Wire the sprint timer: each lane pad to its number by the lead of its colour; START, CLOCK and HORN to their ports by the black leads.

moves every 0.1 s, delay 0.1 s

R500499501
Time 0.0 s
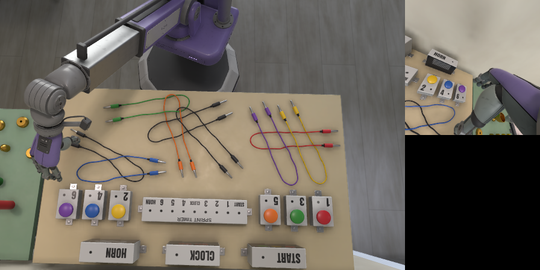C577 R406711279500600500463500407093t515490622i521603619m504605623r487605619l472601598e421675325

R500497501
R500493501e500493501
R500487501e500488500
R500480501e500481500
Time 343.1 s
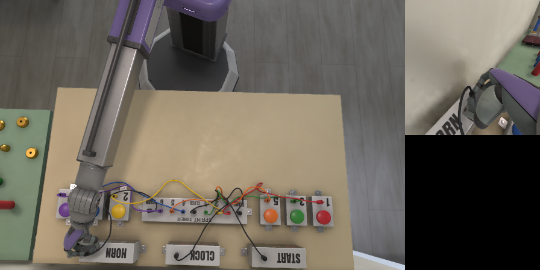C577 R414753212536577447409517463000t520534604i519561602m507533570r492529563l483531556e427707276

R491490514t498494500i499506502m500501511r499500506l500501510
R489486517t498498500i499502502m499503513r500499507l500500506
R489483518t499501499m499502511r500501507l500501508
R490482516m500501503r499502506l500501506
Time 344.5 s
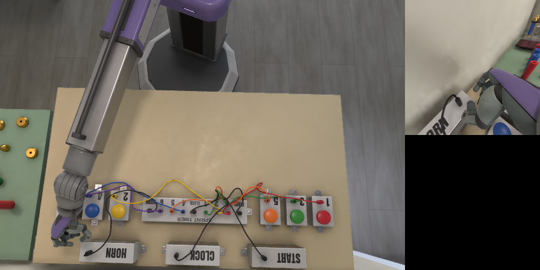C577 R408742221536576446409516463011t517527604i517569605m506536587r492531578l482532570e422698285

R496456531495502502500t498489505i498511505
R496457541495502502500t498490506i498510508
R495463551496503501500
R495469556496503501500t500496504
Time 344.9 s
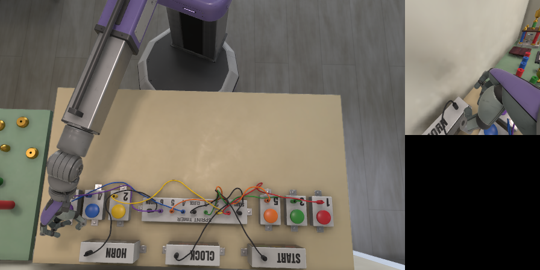C577 R406726232533573440407512464030t516514609i515582610m506536587r492531578l482532570e423686298

R494476558497504501500t500498502
R495481557498504501500
R495486552499504500500
R496490545499503500500
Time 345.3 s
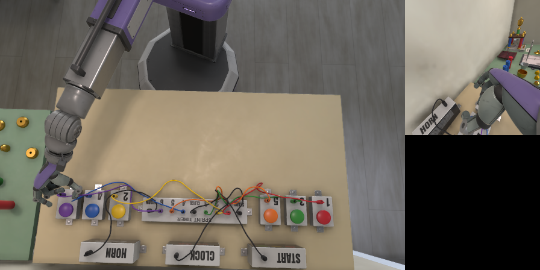C577 R404715254528571435406509468035t515510613i515585613m506536587r492531578l482532570e425679321

R496495535499502500500
R497498524
R499500513500501500500
hold
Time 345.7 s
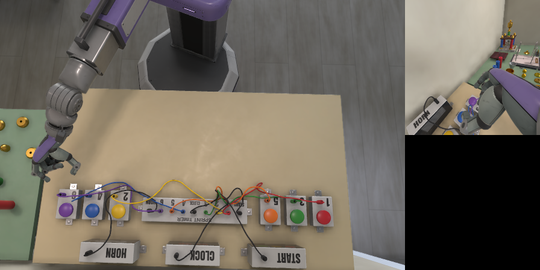C577 R402713268526570434405508471035t515510613i515585613m506536587r492531578l482532570e425678335

hold
R499499501
hold
hold
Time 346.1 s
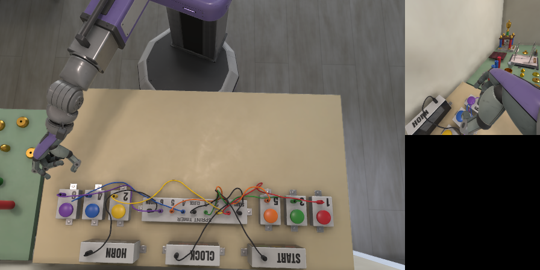C577 R402713269526570433404508472035t515510613i515585613m506536587r492531578l482532570e426678336

hold
hold
hold
hold
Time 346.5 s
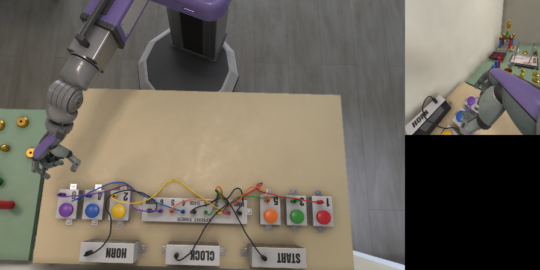C577 R402713269526570433404508472035t515510613i515585613m506536587r492531578l482532570e426678336

hold
hold
hold
hold
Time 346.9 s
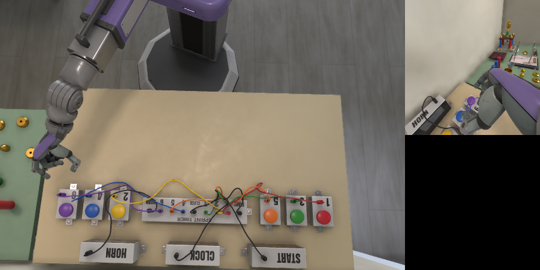C577 R402713269526570433404508472035t515510613i515585613m506536587r492531578l482532570e426678336

done
